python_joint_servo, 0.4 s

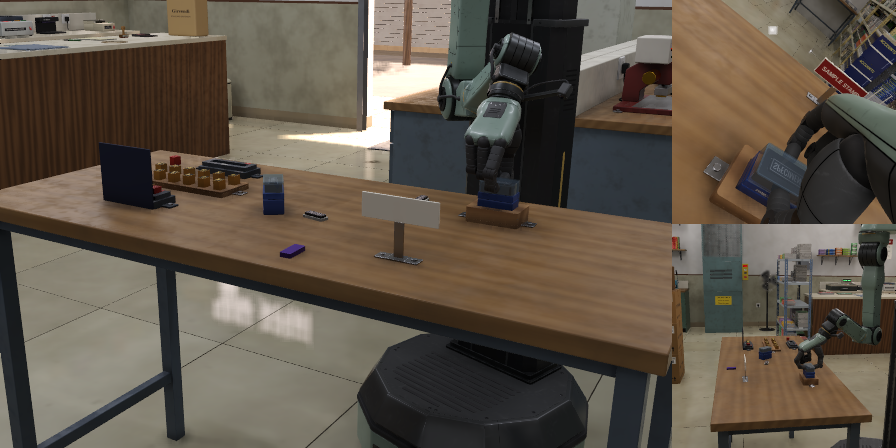R joints -57 -11 128 -23 -86 35, 349 294 55, 2 1 -100, 95 30 2, 18, tips 23 30 129, 25 81 131, 8 54 76, -14 51 67. Torso joints 650. Base. Camera 1446 1113 403, -63 -72 -29, -75 66 1
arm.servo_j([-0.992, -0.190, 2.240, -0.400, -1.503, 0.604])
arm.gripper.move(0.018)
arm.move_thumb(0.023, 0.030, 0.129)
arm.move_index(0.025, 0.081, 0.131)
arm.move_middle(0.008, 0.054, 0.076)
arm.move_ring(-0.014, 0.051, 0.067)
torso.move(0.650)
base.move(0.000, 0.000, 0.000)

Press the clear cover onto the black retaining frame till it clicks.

arm.servo_j([-0.992, -0.194, 2.226, -0.400, -1.487, 0.610])
arm.gripper.move(0.003)
arm.move_thumb(0.024, 0.045, 0.123)
arm.move_index(0.026, 0.067, 0.125)
arm.move_middle(0.008, 0.053, 0.076)
arm.move_ring(-0.014, 0.051, 0.068)
